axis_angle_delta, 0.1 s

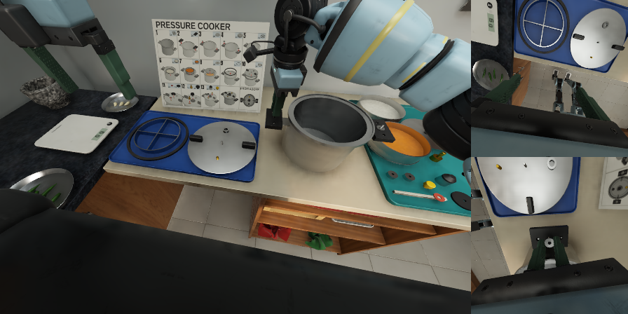R 570 -33 145, 1 0 -100, 98 18 1, 17. L 399 304 271, 0 0 -100, 0 -100 0, 110. Base. Camera 178 13 423, 59 11 -80, 18 -98 0

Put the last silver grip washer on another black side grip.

right position: 0.0 0.0 -0.7; rotation: 0.52 -0.77 -0.37 0.1; gripper: 0.0
left position: 0.0 0.0 0.0
base: 0.0 0.0 0.0
